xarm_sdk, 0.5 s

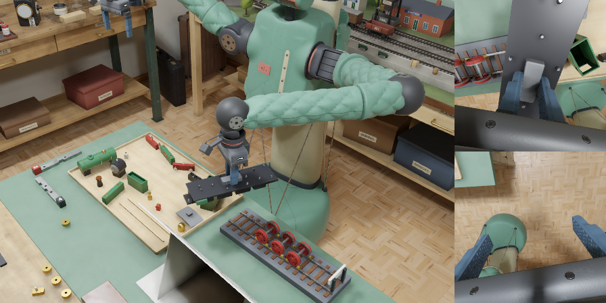R 558 -450 330, 0 0 -100, 0 -100 0, 110. L 848 309 187, 0 0 -100, -51 -86 0, 22. Base. Camera 1679 924 1047, -64 -49 -60, -61 79 1
right.set_servo_cartesian([558.3, -449.6, 329.7, -179.9, 0.1, 0.0])
right.set_gripper_position(850)
left.set_servo_cartesian([848.2, 308.7, 187.0, 179.8, 0.1, -30.9])
left.set_gripper_position(168)
base.move(0.0, 0.0, 0.0)

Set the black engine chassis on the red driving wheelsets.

right.set_servo_cartesian([558.3, -449.1, 330.1, -180.0, 0.2, 0.0])
left.set_servo_cartesian([852.6, 419.1, 171.3, 180.0, -0.1, -69.8])
left.set_gripper_position(0)
